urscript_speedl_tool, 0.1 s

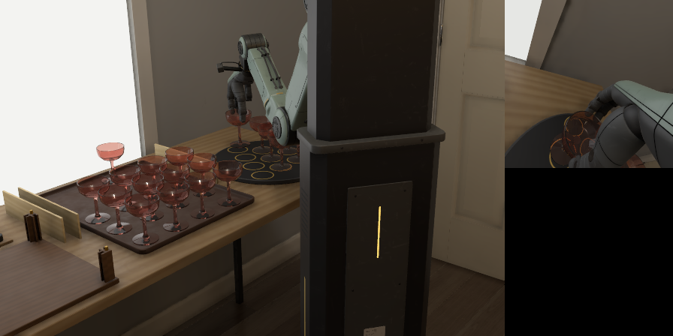R -60 560 1985, 0 100 0, -25 0 97, 76, tips 20 9 149, 31 104 150, 8 104 150, -13 52 67. Camera 1509, -1 35 94, 100 3 0

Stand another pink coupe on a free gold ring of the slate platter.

speedl(in_tool([-0.043, 0.005, 0.041, 0.06, -0.07, -0.09]), a=5)
rq_move(120)
set_thumb([0.000, 0.000, 0.000])
set_index([0.000, 0.000, 0.000])
set_middle([0.000, 0.000, 0.000])
set_ring([0.000, 0.000, 0.000])
